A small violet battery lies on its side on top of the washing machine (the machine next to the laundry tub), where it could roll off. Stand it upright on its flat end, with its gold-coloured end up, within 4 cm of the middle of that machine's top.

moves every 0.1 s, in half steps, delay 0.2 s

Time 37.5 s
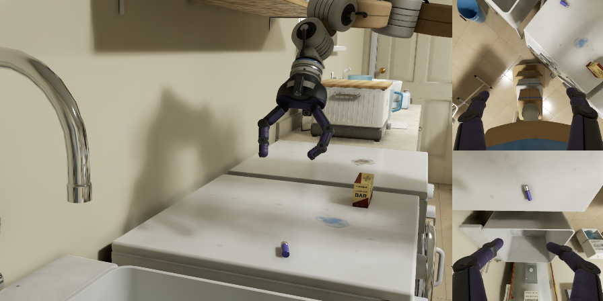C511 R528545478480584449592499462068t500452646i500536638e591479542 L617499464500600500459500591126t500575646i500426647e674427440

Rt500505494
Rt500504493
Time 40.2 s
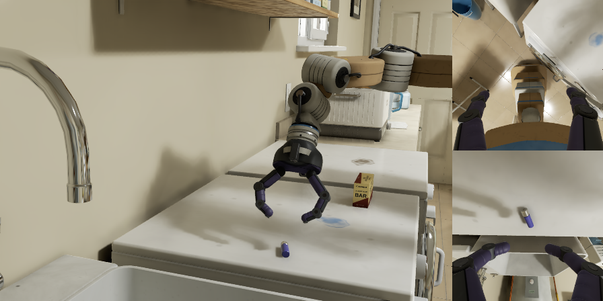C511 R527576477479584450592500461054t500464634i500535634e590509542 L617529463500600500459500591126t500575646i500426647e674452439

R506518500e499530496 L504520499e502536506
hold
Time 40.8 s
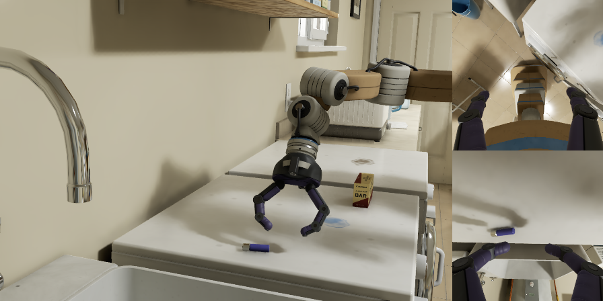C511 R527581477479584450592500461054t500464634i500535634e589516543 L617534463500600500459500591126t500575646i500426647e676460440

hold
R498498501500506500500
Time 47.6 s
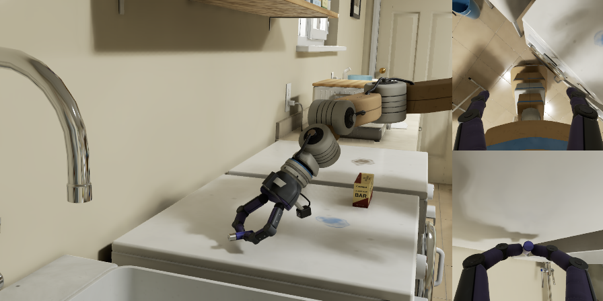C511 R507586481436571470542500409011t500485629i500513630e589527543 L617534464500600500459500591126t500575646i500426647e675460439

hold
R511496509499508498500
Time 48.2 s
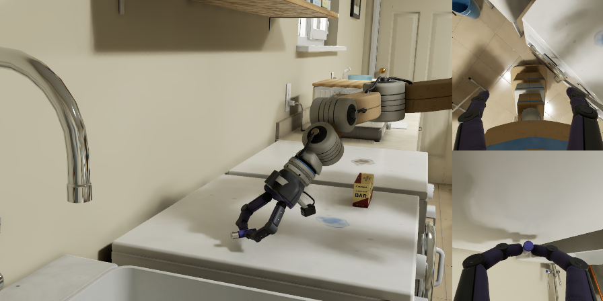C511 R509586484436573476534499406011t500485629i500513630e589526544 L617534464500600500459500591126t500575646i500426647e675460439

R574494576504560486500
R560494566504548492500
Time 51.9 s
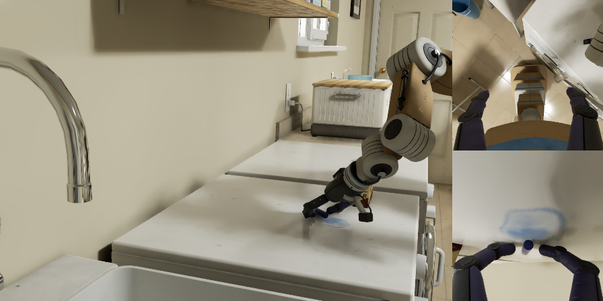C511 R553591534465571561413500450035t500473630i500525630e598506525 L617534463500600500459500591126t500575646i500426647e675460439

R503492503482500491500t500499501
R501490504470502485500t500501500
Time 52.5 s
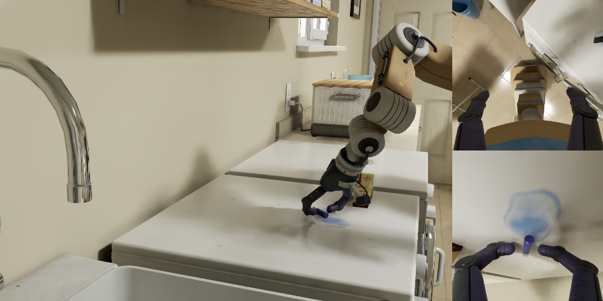C511 R553590534473585546413499451034t500473630i500523630e593498538 L617534463500600500459500591126t500575646i500426647e675460439

R502490499451502474500t500502500i500501500e489518611
R503494501451502474500e495528603
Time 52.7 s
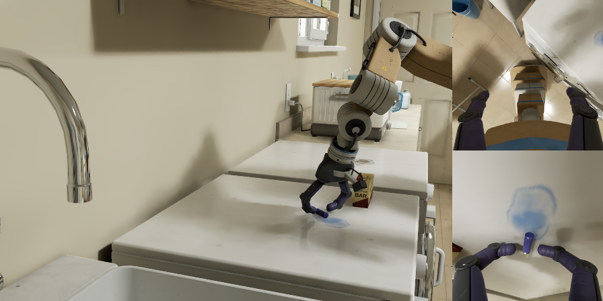C511 R553590534483595526413498451031t500475629i500522630e591495551 L617534464500600500459500591126t500575646i500426647e675460439

R504496501451502474500t500501500
R504498501451502472500
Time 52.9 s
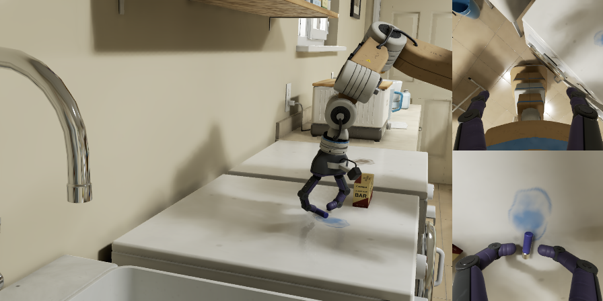C511 R554589534492599509412497452031t500475630i500523630e590496563 L617534464500600500459500591126t500575646i500426647e675460439

R503500501451502474500
R503504501451500474500
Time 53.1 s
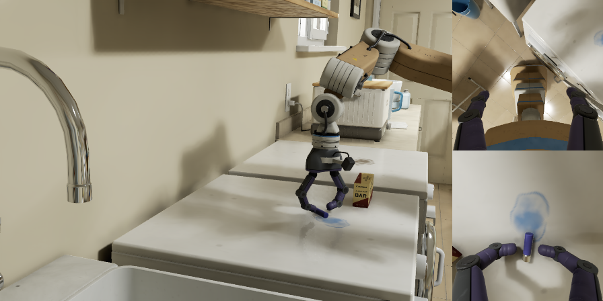C511 R554589533501600492412497453031t500476630i500523630e590499573 L617534464500600500459500591126t500575646i500426647e675460439

R503506501451500474500
R501506502452502472500
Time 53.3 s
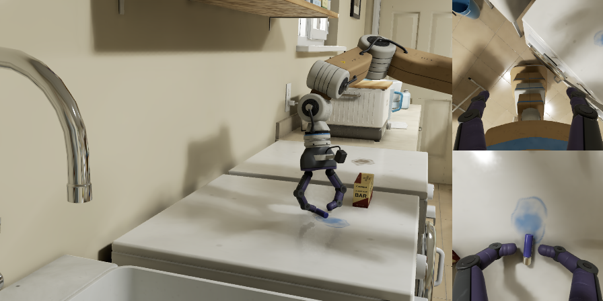C511 R554590533510596474411497454031t500476630i500523630e591503580 L617534464500600500459500591126t500575646i500426647e675460439

R501506504456502475500
R503504501466500480500
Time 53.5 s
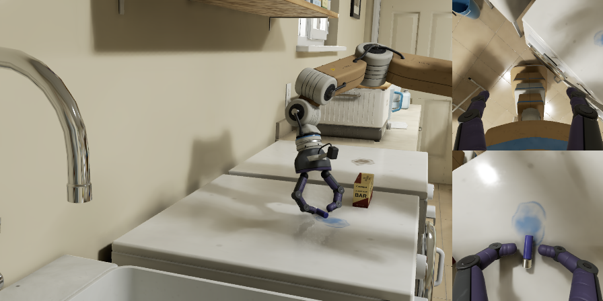C511 R554590533519589458411498455031t500476630i500523630e591507584 L617534464500600500459500591126t500575646i500426647e675460439

R503502501477500489500
R504500499
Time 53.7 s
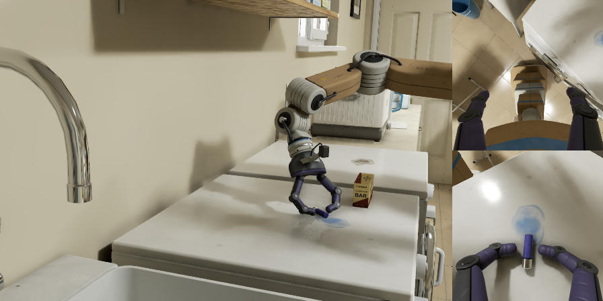C511 R554591533527579445411500455031t500476630i500523630e590512584 L617534463500600500459500591126t500575646i500426647e675460439

hold
hold
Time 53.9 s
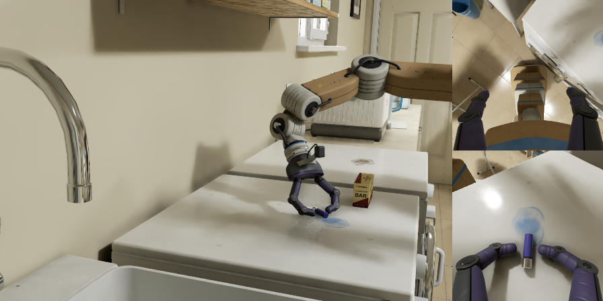C511 R554591533530575440411500455031t500476630i500523630e590515583 L617534463500600500459500591126t500575646i500426647e675460439

hold
hold
Rt500505500i500495500
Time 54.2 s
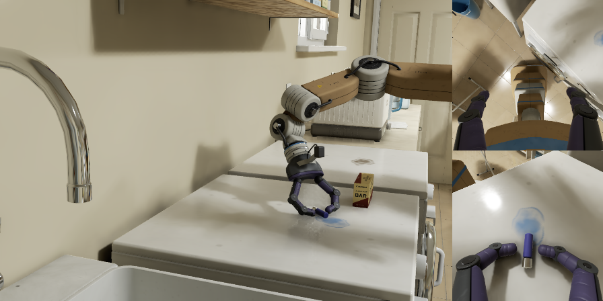C511 R554591533530574440411500455031t500476630i500523630e590516583 L617534463500600500459500591126t500575646i500426647e675460439

hold
hold
Rt500502500i500495500
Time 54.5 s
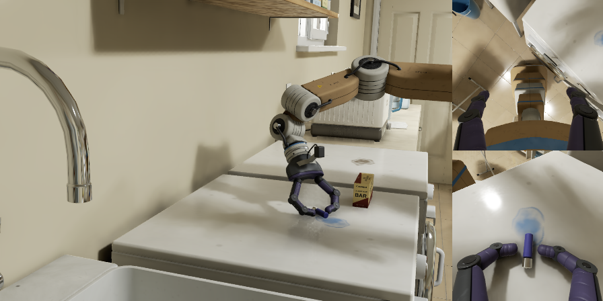C511 R554591533530575440411500455026t500478630i500521630e590516583 L617534463500600500459500591126t500575646i500426647e675460439

Rt500502500
Rt500502500i500495500
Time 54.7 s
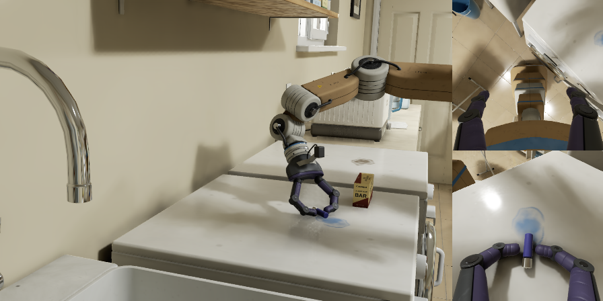C511 R554591533530575440411500455022t500481630i500519630e590516583 L617534464500600500459500591126t500575646i500426647e675460439

Rt500503500i500495500
Rt500503500
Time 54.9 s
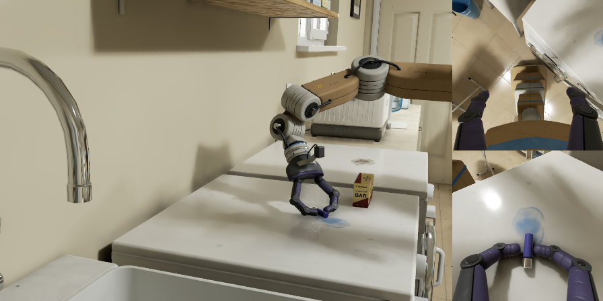C511 R554591533530575440411500455018t500482629i500516630e590516583 L617534464500600500459500591126t500575646i500426647e675460439

Rt500504500i500495500
Rt500501500i500500501
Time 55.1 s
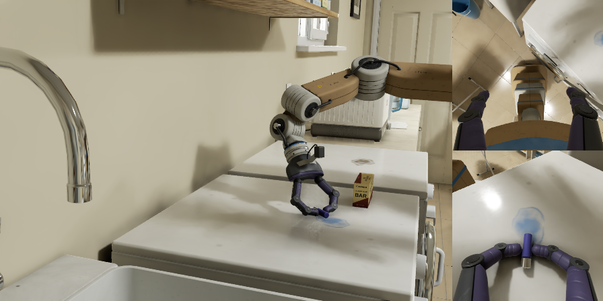C511 R554591533530575440411500455013t500483629i500513630e590516583 L617534464500600500459500591126t500575646i500426647e675460439

Ri500498499
hold
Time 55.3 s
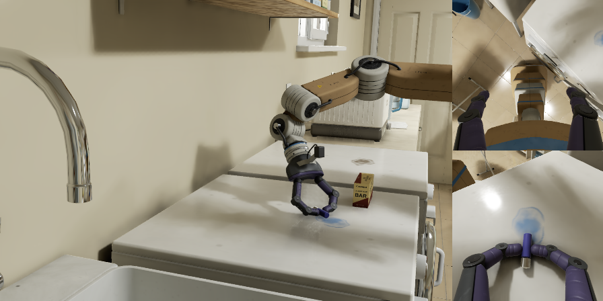C511 R554591533529575440411500455011t500485630i500512631e590516583 L617534464500600500459500591126t500575646i500426647e675460439

R504496499t500502499i500496498
R504490499
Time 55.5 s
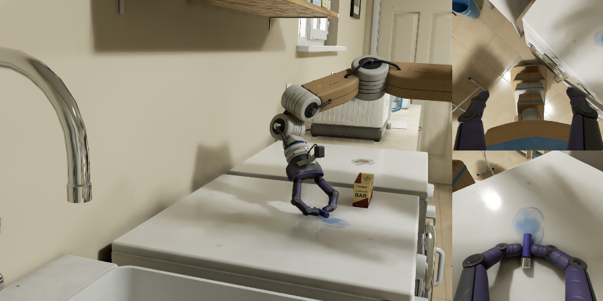C511 R554591533529575440411500455011t500484630i500512631e590516583 L617534463500600500459500591126t500575646i500426647e675460439

R504480499
R504470499
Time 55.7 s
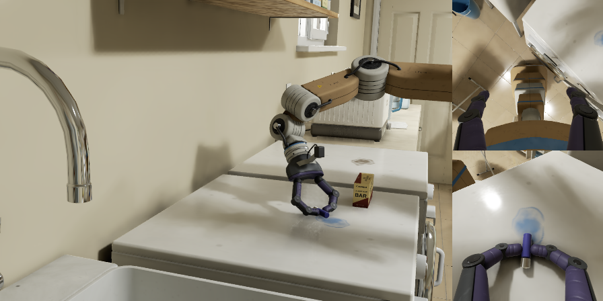C511 R554591533530575440410500455010t500484629i500512630e590516583 L617534463500600500459500591126t500575646i500426647e675460439

R504466499
R506470498
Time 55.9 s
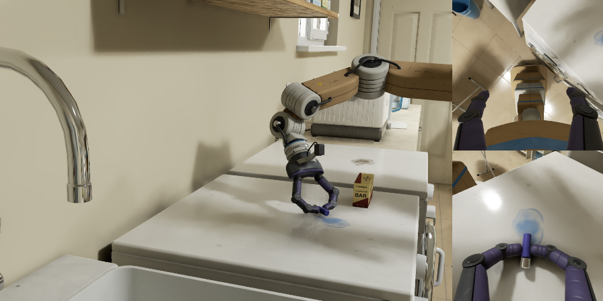C511 R554589533529575440410500455010t500485630i500511630e590515583 L617534464500600500459500591126t500575646i500426647e675460439

R506476498
R506484498
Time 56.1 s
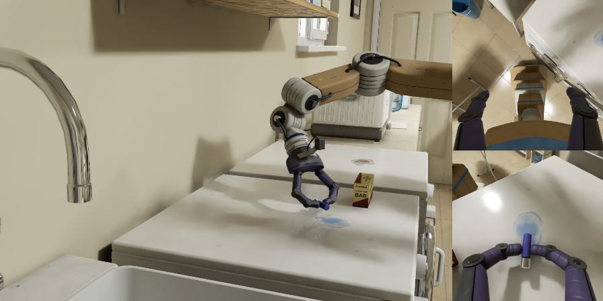C511 R554586533529575440410499456010t500485630i500511630e590513584 L617534463500600500459500591126t500575646i500426647e675460439

R504492499499500498500
hold
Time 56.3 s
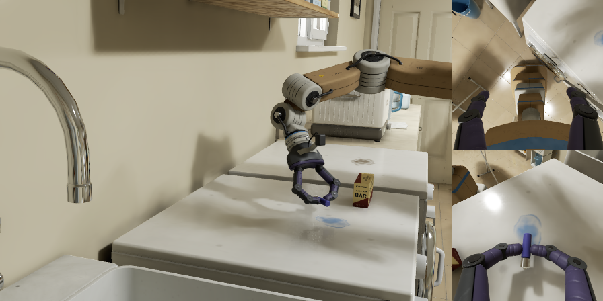C511 R554584533529575440410499455010t500485630i500511630e590512584 L617534463500600500459500591126t500575646i500426647e675460439

hold
R500488500497494509500
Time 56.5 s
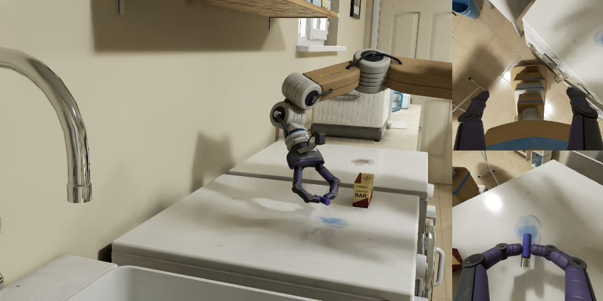C511 R554584533530574440410500456010t500485630i500511630e590511584 L617534464500600500459500591126t500575646i500426647e675460439

R494480500494486521500
R489478499488476538500
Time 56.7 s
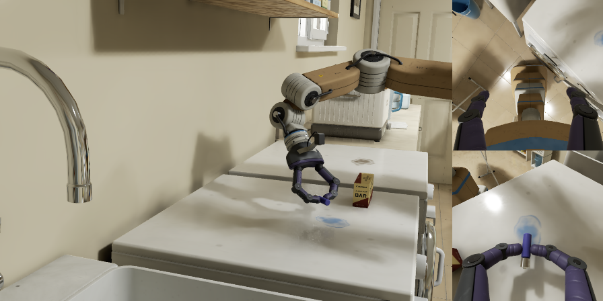C511 R554584533530574440411500455010t500485630i500511630e590512583 L617534463500600500459500591126t500575646i500426647e675460439

R487480500484466554500
R487480500484458565500
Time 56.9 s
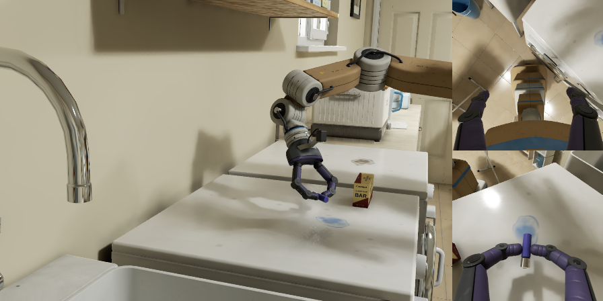C511 R553582533528575440413493451010t500485630i500511630e591510585 L617534464500600500459500591126t500575646i500426647e675460439

R487480498486458566500
R485482499489458567500
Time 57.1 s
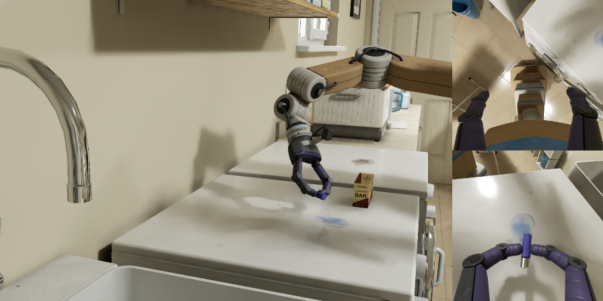C511 R551580533519576438426469440010t500484630i500511630e593509590 L617534464500600500459500591126t500575646i500426647e675460439

R485484499493458566500
R483486499495458567500
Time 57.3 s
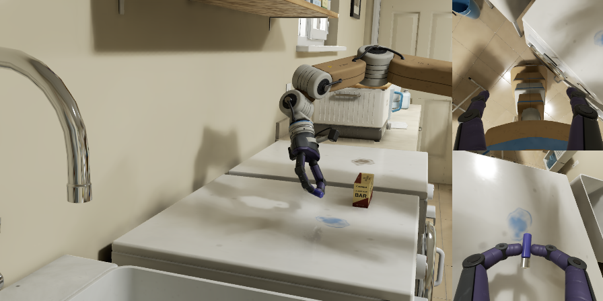C511 R549579533510577437446451432010t500484630i500511630e595508595 L617534464500600500459500591126t500575646i500426647e675460439

R483488499499458566500
R483490499503458566500
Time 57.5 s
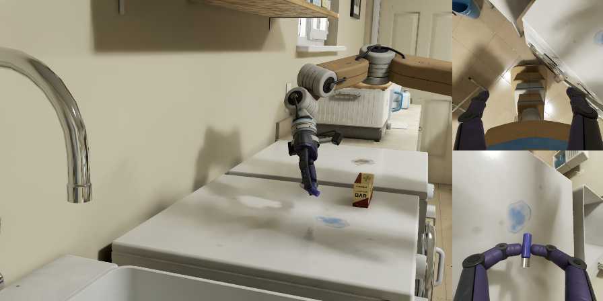C511 R546577533501577436471439426010t500484630i500511630e598508599 L617534463500600500459500591126t500575646i500426647e675460439

R480492498506458568500
R480496498509458569500e512520523
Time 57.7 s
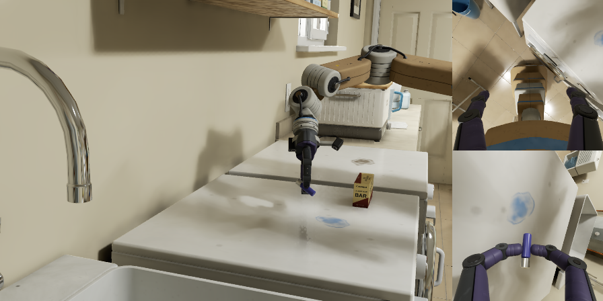C511 R544577533493576435498435424010t500484630i500511630e600508602 L617534464500600500459500591126t500575646i500426647e675460439

R483502499512460568500
R487508500516462566500
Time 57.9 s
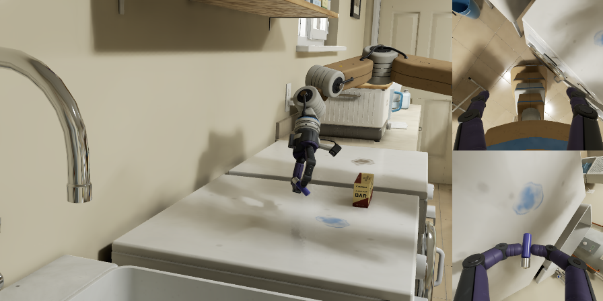C511 R541576533484575435526440424010t500484630i500511630e601508604 L617534463500600500459500591126t500575646i500426647e675460439

R489512498519462568500
R493518498522462564500
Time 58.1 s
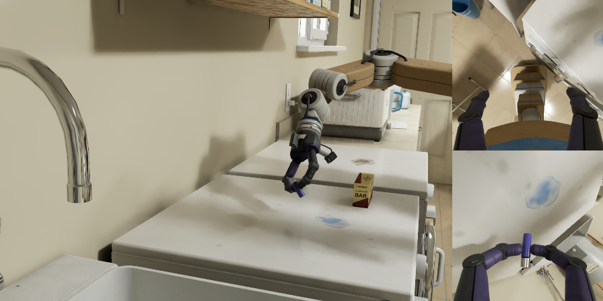C511 R539577533476573436550453427010t500484630i500511630e603511607 L617534464500600500459500591126t500575646i500426647e675460439

R497522499523464562500
R500520500519474549500
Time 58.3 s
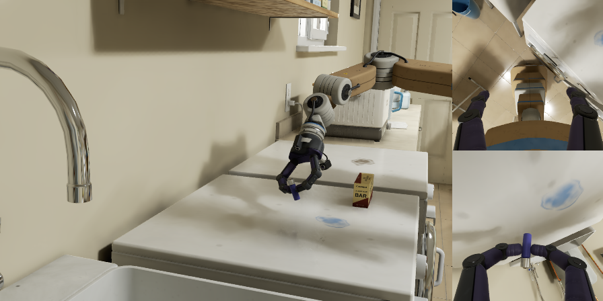C511 R537579533467571437568472433010t500484630i500511630e604512608 L617534463500600500459500591126t500575646i500426647e675460439

R502522499513484532500
R502522499507492515500
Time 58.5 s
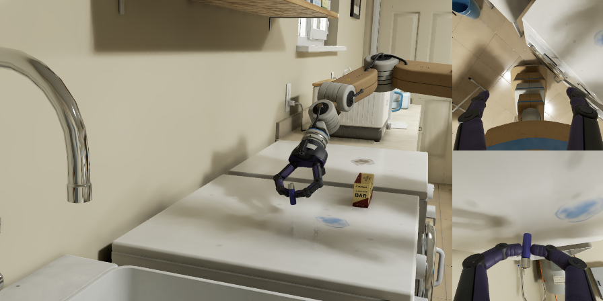C511 R537581533460568439580493440010t500484630i500511630e605513610 L617534463500600500459500591126t500575646i500426647e675460439

R504520499
R502514499
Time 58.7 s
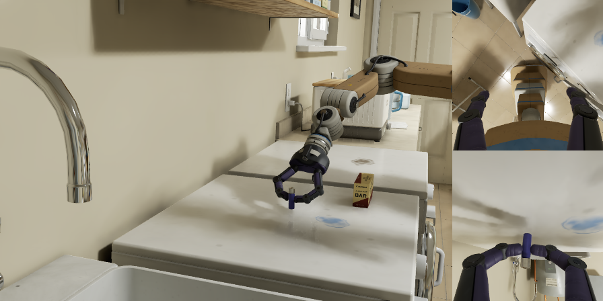C511 R537584533457567439583503444010t500484630i500511630e605515610 L617534464500600500459500591126t500575646i500426647e675460439

R502508499
R502502499
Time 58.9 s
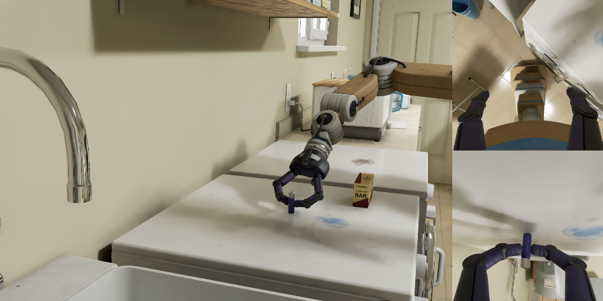C511 R537586533457567439583503445010t500484630i500511630e605516610 L617534463500600500459500591126t500575646i500426647e675460439

hold
hold
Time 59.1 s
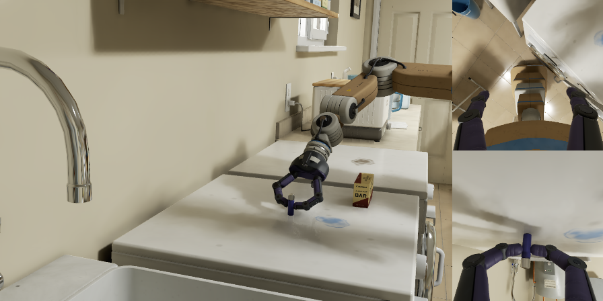C511 R536587533457567439583503445010t500485629i500511630e605516610 L617534463500600500459500591126t500575646i500426647e675460439

Rt500501500i500499500
Rt500499500i500499500
R504498499t500498500i500502500
Rt500496500i500504500
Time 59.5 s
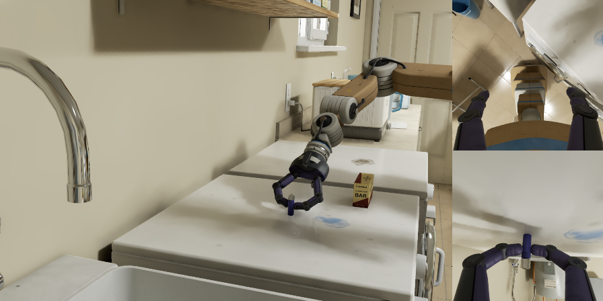C511 R536587533457567439583503444010t500485629i500511630e605516610 L617534463500600500459500591126t500575646i500426647e675460439

Rt500490500i500513500
Ri500512500
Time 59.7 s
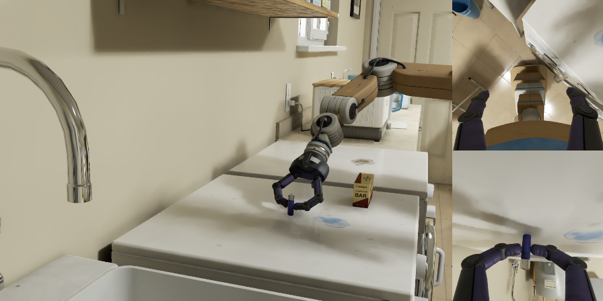C511 R536588533457567439583503444013t500483630i500512630e605516610 L617534464500600500459500591126t500575646i500426647e675460439

Rt500495500
hold
